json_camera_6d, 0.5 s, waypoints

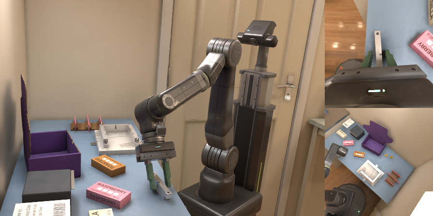R -6 223 947, 15 95 -26, -92 4 -39, 38. Base. Camera 487, 7 -96 -26
{"arm": {"position": [-0.006, 0.223, 0.947], "rotation": [0.364, -0.296, -0.883, -0.919, 0.038, -0.392], "gripper": 0.038}, "base": [0.000, 0.000, 0.000]}

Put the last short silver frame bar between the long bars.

{"arm": {"position": [-0.006, 0.222, 0.947], "rotation": [0.364, -0.296, -0.883, -0.919, 0.037, -0.392], "gripper": 0.000}, "base": [0.000, 0.000, 0.000]}
